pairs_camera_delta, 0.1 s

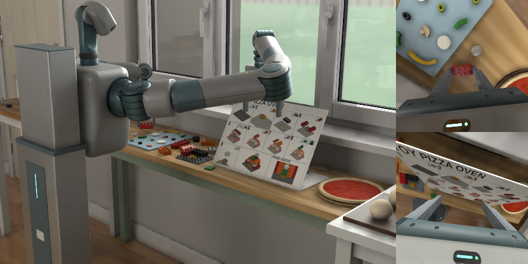R 235 -77 1981, 0 96 26, 81 16 -57, 128. L -250 -37 2596, 0 97 26, -100 2 -6, 63. Base. Camera 692, 0 -96 -26

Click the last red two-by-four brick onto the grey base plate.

R: position x=+0 y=+0 z=+0 | L: position x=+29 y=-19 z=-50 rotation rx=-0.1 ry=-3.9 rz=-1.0 grip=-12 | base forward=+0 left=+0 turn_left=+0.0
